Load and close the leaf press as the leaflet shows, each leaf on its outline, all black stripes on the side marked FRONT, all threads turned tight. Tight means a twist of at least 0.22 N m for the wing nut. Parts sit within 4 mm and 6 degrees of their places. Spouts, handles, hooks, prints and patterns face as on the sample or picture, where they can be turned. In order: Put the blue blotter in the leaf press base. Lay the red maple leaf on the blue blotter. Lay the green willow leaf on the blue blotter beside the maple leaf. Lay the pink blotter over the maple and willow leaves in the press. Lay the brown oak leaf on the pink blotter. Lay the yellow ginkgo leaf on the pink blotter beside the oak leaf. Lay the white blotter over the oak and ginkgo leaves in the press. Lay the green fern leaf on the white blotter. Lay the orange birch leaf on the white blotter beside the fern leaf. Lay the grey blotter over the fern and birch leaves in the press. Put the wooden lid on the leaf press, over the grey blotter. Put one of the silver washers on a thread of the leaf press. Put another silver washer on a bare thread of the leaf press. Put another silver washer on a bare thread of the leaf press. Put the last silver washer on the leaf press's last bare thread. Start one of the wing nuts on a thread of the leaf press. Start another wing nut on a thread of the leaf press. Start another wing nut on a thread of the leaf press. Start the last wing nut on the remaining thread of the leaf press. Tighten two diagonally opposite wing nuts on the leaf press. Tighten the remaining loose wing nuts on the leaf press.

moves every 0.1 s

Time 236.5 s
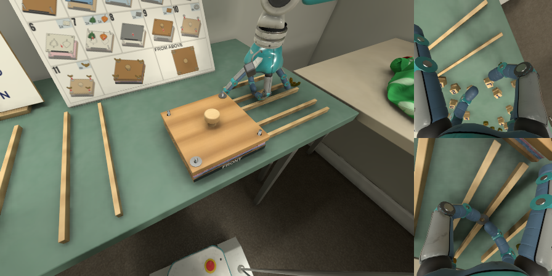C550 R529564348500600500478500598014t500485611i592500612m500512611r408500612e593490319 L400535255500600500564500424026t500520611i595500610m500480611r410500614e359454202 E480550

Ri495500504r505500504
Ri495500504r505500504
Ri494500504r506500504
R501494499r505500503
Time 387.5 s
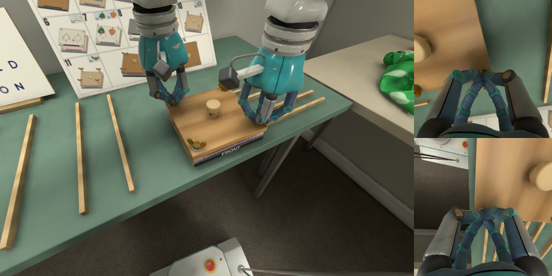C550 R523552312499600500527500596003t500493619i509500621m500509621r491500621e594484321 L480552326500600501445501417002t500507620i509500621m500492621r490500622e431471280 E480550

R501503499500507499500t500501500i492500496m500492496r509500495
R501502499500504499500t500504498i488500493m500489493r512500493
R501502499500505500500
R501502499500512500500m500489494
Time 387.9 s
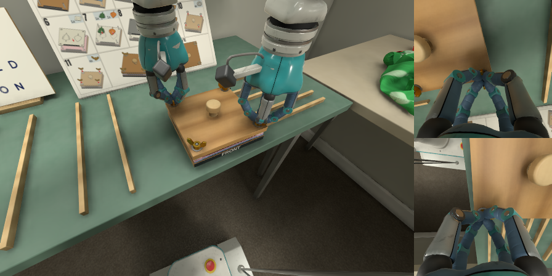C550 R523552312500600500532500595001t500494619i510500621m500509621r491500621e594484321 L480552326500600501445501417002t500507620i509500621m500492621r490500622e431471280 E480550

R501502499500519500500 L500499499
R501502499500523500500
R501502499500523500500
R501502499500516500500
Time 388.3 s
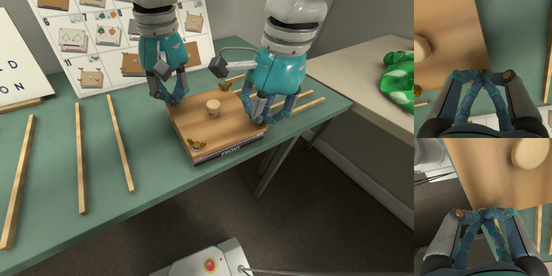C550 R523552312500600500560500580001t500494619i510500621m500509621r491500621e595486320 L480552326500600501445501417002t500507620i509500621m500492621r490500622e431471280 E480550

hold
hold
R500499499500500500500
hold
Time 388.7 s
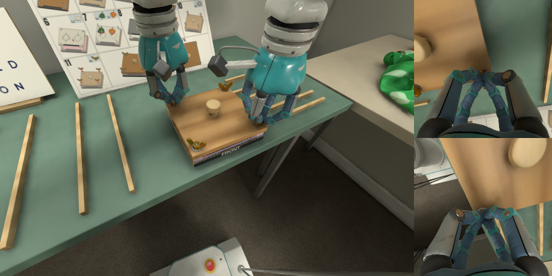C550 R523552312500600500561500580001t500494619i510500621m500509621r491500621e595487320 L480552326500600501445501417002t500507620i509500621m500492621r490500622e431471279 E480550

R500499500
hold
R500499499500500500500
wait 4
Rt500501500i491500495m500491495r509500495 Lt500497498i491500495m500508495r510500494
Rt500494502i499500499m500500499r501500499 Lt500504501i499500499m500500499r502500498
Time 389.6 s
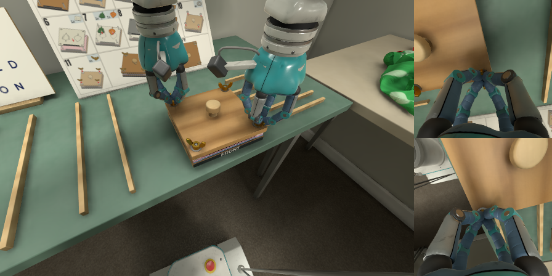C550 R523552311500600500560500580001t500494619i510500621m500509621r491500621e594487320 L480552326500600501445501417002t500507620i509500621m500492621r490500622e431471279 E480550

Rt500487504i508500502m500509502r492500502 Lt500511503i508500502m500491502r493500501
Rt500486504i511500502m500512502r489500502 Lt500513503i511500502m500488503r490500502
Rt500489503i512500503m500512503r488500503 Lt500511502i512500503m500488503r489500502
Rt500495501m500507502 Lt500505501m500493502
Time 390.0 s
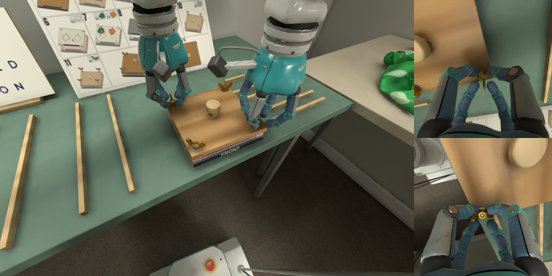C550 R523552312500600500561500580025t500481623i519500623m500519623r481500623e595487320 L480552326500600501444501417025t500520623i519500623m500481623r481500623e431471279 E480550

Ri503500501r497500501 Lt500501500i503500500r497500500
Lm500499500
R501499499500501500500i499500500 Lr501500500
R501501500500502500500
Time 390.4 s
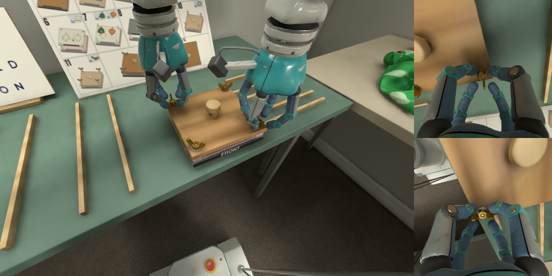C550 R523552312500600500561500579028t500480623i521500623m500521624r479500624e595487320 L480552326500600501444501417027t500520623i520500623m500480623r479500623e431471279 E480550

R501499500 L500496499
R500496499500501500500 L500494499
R500491499 L500490500
R500487499 L501487500
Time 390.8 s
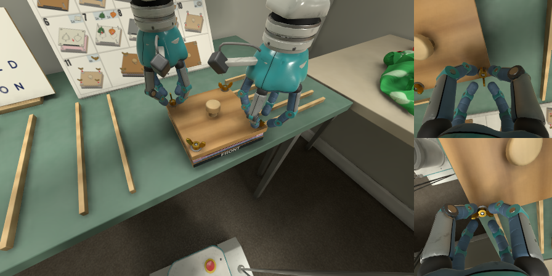C550 R523550312500600500563500578028t500480623i520500623m500521624r479500623e595486320 L480550326500600501444501417027t500520623i520500623m500480623r480500623e431470280 E480550

R500489499 L501488499
R500494499 L500494499
hold
hold
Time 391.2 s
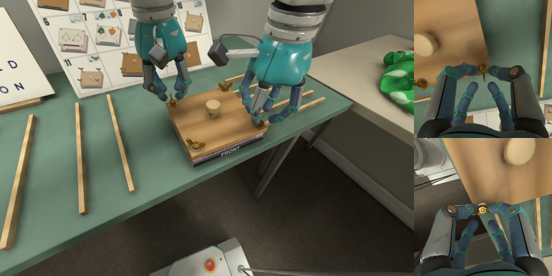C550 R523548312500600500562500578028t500480623i520500623m500521624r479500623e595485320 L480548326500600501444501417027t500520623i520500623m500480623r480500623e430468280 E480550

R501498500i501500500 L500497499t500501500i501500500m500499500r499500500
R501490500t500491500i509500500m500509500r491500500 L500489499t500510500i509500500m500491500r490500500
R501479500t500484500i516500500m500516500r484500500 L500478499t500516500i516500500m500484500r484500500
R505468499 L496465495500498500500m500485500r485500500
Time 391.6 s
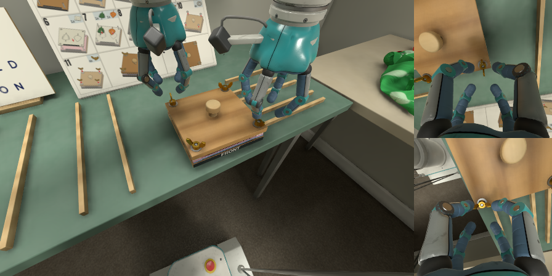C550 R523542312500600500562500578047t500469623i529500624m500529624r470500624e595482321 L480542326500600501444501417047t500531623i529500623m500471623r470500623e429465280 E480550

R512461500 L490458490500495500500t500509500
R526462501 L478460480500490500500i505500500
R540469501 L467469470500485500500
R550481501 L460482463500481500500
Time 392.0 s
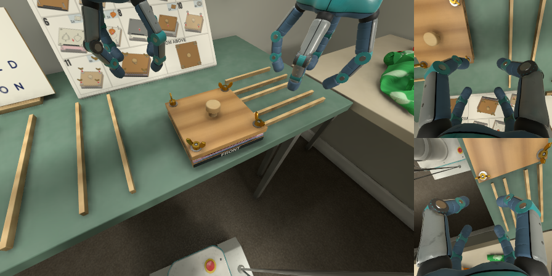C550 R537528313499600500562500578060t500464623i536500623m500536624r463500624e607471317 L469527316500600502460501408060t500537623i536500623m500464623r464500623e415452277 E480550

R554492502 L457492460500479500500
R552500502 L456498459499479500500e453486475
R545506502 L455499459499479500500e457485472
R530512501 L455499460499479500500
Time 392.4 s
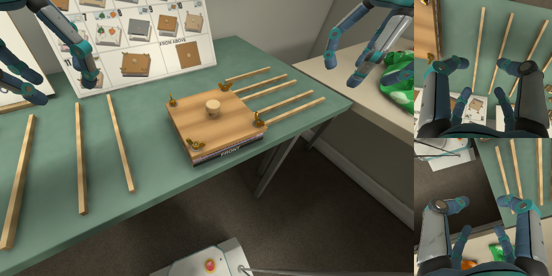C550 R557530314499600500562500578060t500464623i536500623m500536624r463500624e626460302 L449526299500600501491501400060t500537623i537500623m500463623r463500623e394445266 E480550

R515515501 L455499460499479500500
R505512500 L455500460499479500500
R501507500 L455499460500479500500
R500503499 L455499460500479500500
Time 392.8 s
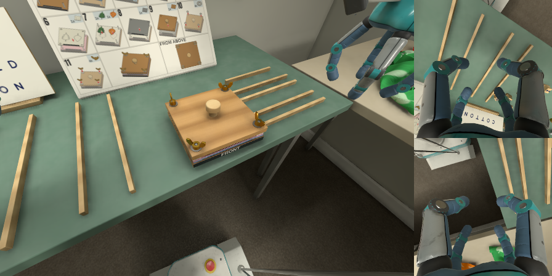C550 R559534315500600500562500578060t500464623i536500623m500536624r463500624e628461300 L430526282500600501522501403060t500537623i537500623m500463623r463500623e377442248 E480550

L455499460500479500500e469494447
L455499460499479501500e474494445
L456499460499479501500e478496441
L457501462499480500500
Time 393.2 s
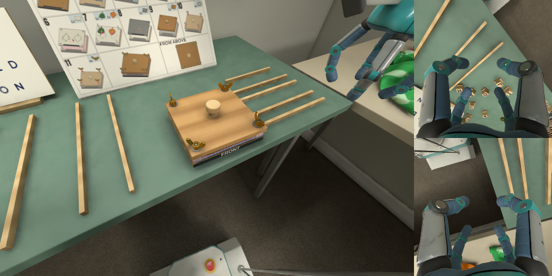C550 R559535315500600500562500578060t500464623i536500623m500536624r463500624e628461300 L411527265499600501552501414060t500537623i537500623m500463623r463500623e365440223 E480550

L461504466500482500500
L473511476500488501500
L486516486500494501500
L494514495500497500500
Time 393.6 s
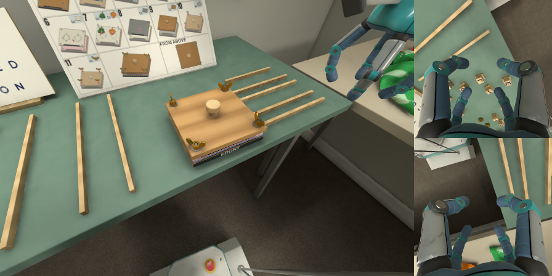C550 R559535315500600500562500578060t500464623i536500623m500536624r463500624e628461300 L401531256499600501564501423060t500537623i537500623m500463623r463500623e361442207 E480550

L498508499
L500503499
L500501499
hold
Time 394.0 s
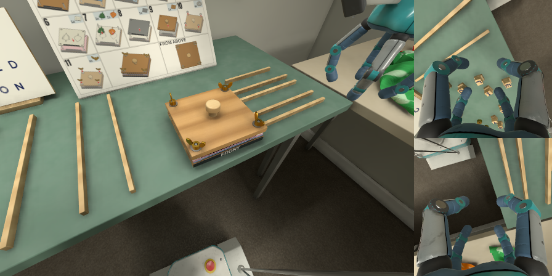C550 R559535315500600500562500578060t500464623i536500623m500536624r463500624e628461300 L400534256499600501565501424060t500537623i537500623m500463623r463500623e361443207 E480550

hold
hold
hold
hold
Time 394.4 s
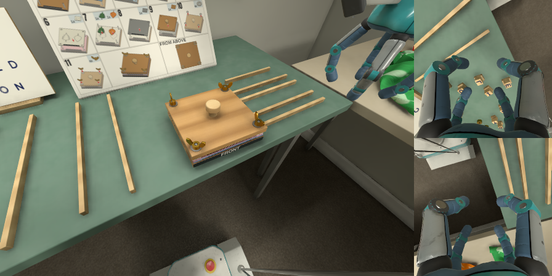C550 R559535315500600500562500578060t500464623i536500623m500536624r463500624e628461300 L400534256499600501565501424060t500537623i537500623m500463623r463500623e361443207 E480550

hold
hold
hold
hold
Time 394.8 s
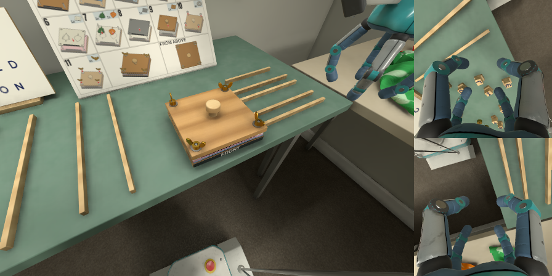C550 R559535315500600500562500578060t500464623i536500623m500536624r463500624e628461300 L400534256499600501565501424060t500537623i537500623m500463623r463500623e361443207 E480550

done
